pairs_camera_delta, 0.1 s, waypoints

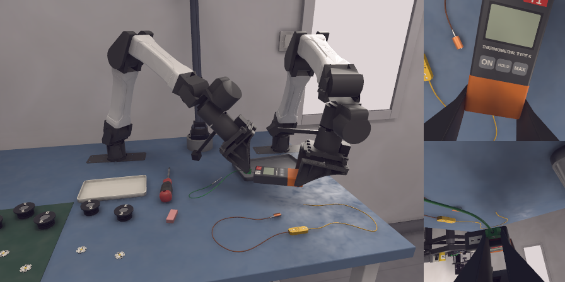R 90 72 776, 72 70 7, 25 -35 90, 15. L 215 90 734, -14 91 39, 24 -35 91, 56. Camera 1257, 0 -93 -37

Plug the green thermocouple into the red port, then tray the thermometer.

R: position x=+5 y=+0 z=-2 rotation rx=+0.1 ry=-0.2 rz=-0.1 grip=-10 | L: position x=+1 y=+0 z=+0 rotation rx=+0.1 ry=+0.8 rz=+0.2 grip=-10
